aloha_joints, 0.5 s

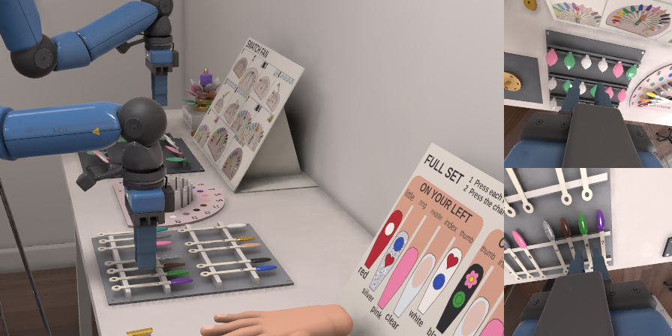R joints 27 -13 112 0 -99 -27, 325 -341 46, 0 0 -100, 0 -100 0, 20. L joints 22 13 100 0 -112 -22, 472 375 134, 1 0 -100, 0 -100 0, 31. Torso joints 758. Base. Camera 148 -1572 594, 26 92 -31, 96 -27 1
[0.390, 0.218, 1.744, 0.007, -1.959, -0.387, 0.33, 0.469, -0.223, 1.956, -0.003, -1.735, -0.473, 0.21, 0.758, 0.000, 0.000, 0.000]

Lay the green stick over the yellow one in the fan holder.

[0.390, 0.218, 1.744, 0.007, -1.959, -0.387, 0.33, 0.470, -0.224, 1.885, -0.003, -1.663, -0.474, 0.00, 0.758, 0.000, 0.000, 0.000]
